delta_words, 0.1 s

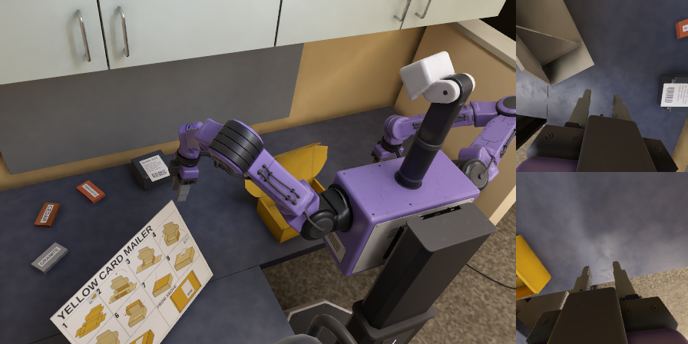R 564 1057 1106, 0 100 0, 93 0 37, 40. L -140 986 871, -20 97 -14, -40 5 92, 40. Base. Camera 1188, 7 71 70, 99 -11 0

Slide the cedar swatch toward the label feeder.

R right 0 tipaway 0 L left 14 down 3 away 1 tipaway 3 ccw 1 B500500500
